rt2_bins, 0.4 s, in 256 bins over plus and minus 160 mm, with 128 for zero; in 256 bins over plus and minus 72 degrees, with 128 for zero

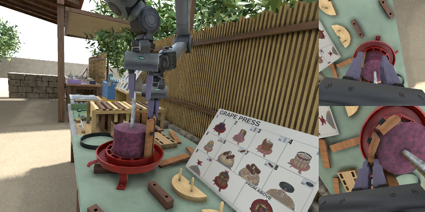R 138 -39 225, -1 0 -100, 94 33 -1, 11. L 205 145 326, 0 0 -100, 98 -18 0, 40. Base. Camera 228 695 396, -15 -97 -18, -99 14 9

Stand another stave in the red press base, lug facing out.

0 129 128 123 128 128 128 255 128 128 128 128 128 128 147 128 128 128
